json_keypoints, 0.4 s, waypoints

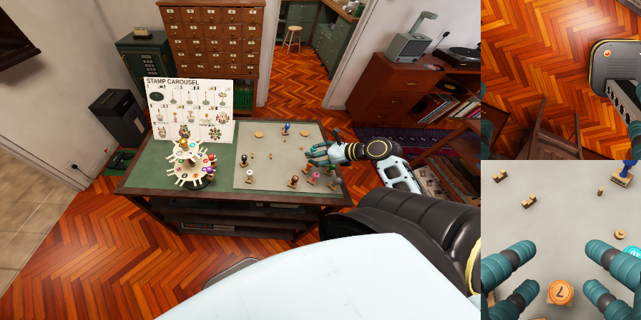R 359 -477 127, 68 19 -71, 27 -96 0, 37, tips 18 -27 131, 19 26 131, -19 27 131, -19 -26 132. L 291 449 399, 0 0 -100, 0 -100 0, 112, tips 19 66 131, 19 -66 131, -19 -66 131, -19 66 131. Base. Head -26 52. Camera 118 -33 622, 55 -27 -79, -44 -90 0
{"right": {"points": [277.4, -500.2, 211.6, 351.3, -450.0, 126.5, 366.8, -504.8, 126.8], "thumb": [18.5, -26.6, 131.4], "index": [18.6, 26.5, 131.3], "middle": [-18.6, 26.5, 130.8], "ring": [-18.6, -26.3, 131.6]}, "left": {"points": [291.7, 448.8, 518.7, 291.1, 383.4, 398.5, 291.4, 515.1, 398.9], "thumb": [18.6, 66.1, 131.0], "index": [18.6, -66.1, 131.0], "middle": [-18.6, -66.1, 131.0], "ring": [-18.6, 66.1, 131.0]}, "base": [0.0, 0.0, 0.000], "head": [-0.451, 0.916]}

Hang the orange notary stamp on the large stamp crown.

{"right": {"points": [277.8, -496.7, 170.6, 353.1, -448.6, 85.7, 367.0, -503.3, 85.8], "thumb": [18.5, -26.1, 131.8], "index": [18.6, 26.7, 130.5], "middle": [-18.6, 26.6, 130.8], "ring": [-18.6, -26.2, 131.6]}, "left": {"points": [291.7, 448.8, 518.8, 291.0, 383.2, 398.7, 291.3, 514.9, 399.0]}}
